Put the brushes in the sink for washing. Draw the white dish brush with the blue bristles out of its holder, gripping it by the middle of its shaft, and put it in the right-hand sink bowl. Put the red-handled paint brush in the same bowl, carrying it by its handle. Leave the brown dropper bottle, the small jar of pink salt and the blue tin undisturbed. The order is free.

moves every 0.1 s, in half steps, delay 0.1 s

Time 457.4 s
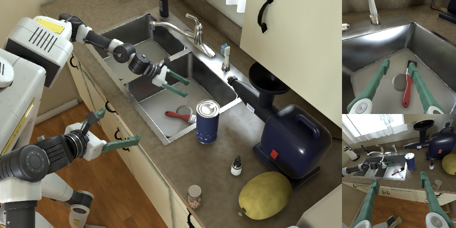C551 R451694400548552570577513437124e419675276 L504791527584554491487504401058e371728565

L579436560497486464500
L580440562495484465500
L579444560497484467500
L571450553496486470500
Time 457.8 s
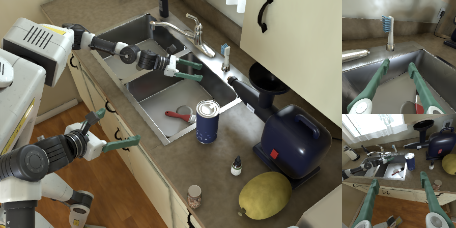C551 R451694400549552570577513437124e419675277 L521778539595531499498502400058e374737560

L561456544497488474500
L543468532498492481500
L526480520497494487500
L513492510
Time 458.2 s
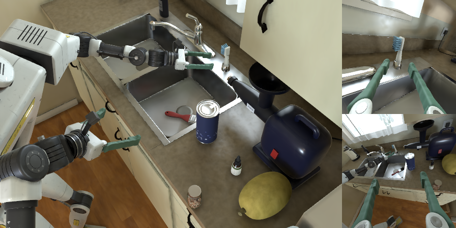C551 R452694400549553570577513437124e419675277 L532769548599516506506500400058e380745555

hold
L500500500
hold
L503500500
L517502499
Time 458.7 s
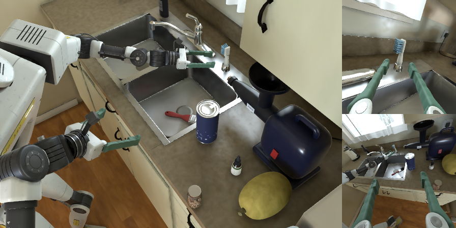C551 R451694400548552570577513437124e419675277 L533769549599514507507499400058e382746554

L533504499502502499500
L548504500
L556506499501500502500
L553506499
